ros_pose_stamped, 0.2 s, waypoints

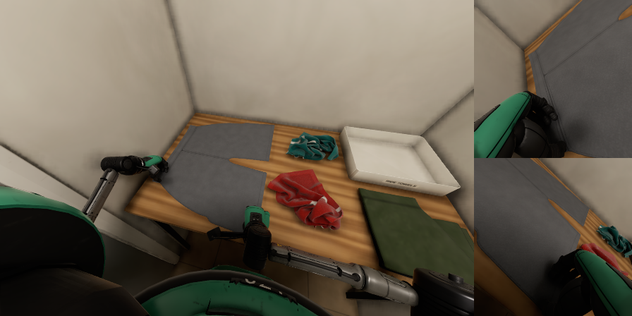R 304 29 16, -1 0 -100, 99 11 -1, 36, tips 15 21 124, 21 72 125, 4 72 125, -12 73 122, -28 76 109. L 423 446 17, -2 1 -100, -100 -6 2, 36, tips 15 -21 124, 21 -72 125, 4 -72 125, -12 -74 122, -28 -75 109. Base. Head 14 46. Camera 123 19 587, 63 17 -76, 25 -97 -2
right_pose: {position: {x: 0.3044, y: 0.0294, z: 0.0160}, orientation: {x: -0.669, y: -0.743, z: 0.004, w: 0.006}}
right_gripper: {position: 0.0360}
right_thumb: {thumb_x: 0.0152, thumb_y: 0.0213, thumb_z: 0.1245}
right_index: {index_x: 0.0211, index_y: 0.0723, index_z: 0.1251}
right_middle: {middle_x: 0.0042, middle_y: 0.0723, middle_z: 0.1251}
right_ring: {ring_x: -0.0123, ring_y: 0.0733, ring_z: 0.1217}
right_little: {little_x: -0.0279, little_y: 0.0755, little_z: 0.1089}
left_pose: {position: {x: 0.4232, y: 0.4464, z: 0.0170}, orientation: {x: 0.728, y: -0.686, z: -0.010, w: 0.003}}
left_gripper: {position: 0.0359}
left_thumb: {thumb_x: 0.0153, thumb_y: -0.0213, thumb_z: 0.1245}
left_index: {index_x: 0.0206, index_y: -0.0723, index_z: 0.1252}
left_middle: {middle_x: 0.0036, middle_y: -0.0722, middle_z: 0.1252}
left_ring: {ring_x: -0.0123, ring_y: -0.0737, ring_z: 0.1217}
left_little: {little_x: -0.0276, little_y: -0.0751, little_z: 0.1092}
base: {forward: 0.0000, left: 0.0000, turn_left: 0.000}
head: {pan: 0.251, tilt: 0.799}

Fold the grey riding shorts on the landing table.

right_pose: {position: {x: 0.3037, y: 0.0299, z: 0.0131}, orientation: {x: -0.668, y: -0.744, z: 0.008, w: 0.008}}
right_gripper: {position: 0.0291}
right_thumb: {thumb_x: 0.0152, thumb_y: 0.0282, thumb_z: 0.1235}
right_index: {index_x: 0.0211, index_y: 0.0702, index_z: 0.1251}
right_middle: {middle_x: 0.0042, middle_y: 0.0713, middle_z: 0.1251}
right_ring: {ring_x: -0.0123, ring_y: 0.0673, ring_z: 0.1217}
right_little: {little_x: -0.0279, little_y: 0.0695, little_z: 0.1089}
left_pose: {position: {x: 0.4222, y: 0.4466, z: 0.0128}, orientation: {x: 0.728, y: -0.686, z: -0.012, w: 0.008}}
left_gripper: {position: 0.0288}
left_thumb: {thumb_x: 0.0153, thumb_y: -0.0283, thumb_z: 0.1235}
left_index: {index_x: 0.0206, index_y: -0.0693, index_z: 0.1252}
left_middle: {middle_x: 0.0036, middle_y: -0.0712, middle_z: 0.1252}
left_ring: {ring_x: -0.0123, ring_y: -0.0667, ring_z: 0.1217}
left_little: {little_x: -0.0276, little_y: -0.0691, little_z: 0.1092}
base: {forward: 0.0000, left: 0.0001, turn_left: 0.000}
